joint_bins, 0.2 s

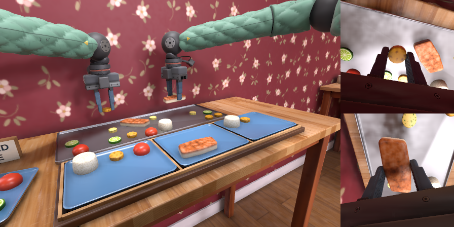R joints 118 42 -116 94 -71 82 -54, 835 -245 952, 0 0 -100, -98 -19 0, 47. L joints 109 25 -106 86 -72 84 -122, 859 32 946, 0 0 -100, 1 -100 0, 32. Torso joints 494. Camera 194 133 1115, 83 -46 -31, -49 -87 -5

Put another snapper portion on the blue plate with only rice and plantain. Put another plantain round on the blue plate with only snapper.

135 143 126 152 125 128 139 105 131 126 129 144 129 125 147 69 129
